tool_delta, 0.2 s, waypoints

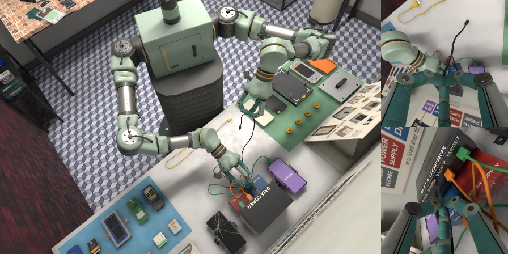R 103 987 286, 66 43 -62, -28 90 33, 0, tips 0 -7 146, 6 2 147, -5 1 148. L 114 835 495, -29 86 -41, 55 50 66, 0, tips 0 6 133, 7 -5 134, -7 -4 134. Base. Camera 1873, -11 87 48, 99 12 0

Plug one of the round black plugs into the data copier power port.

R501497505500500500522t500517490i475487481m526486480 L500500500500500500502t500488490i484510485m516510485
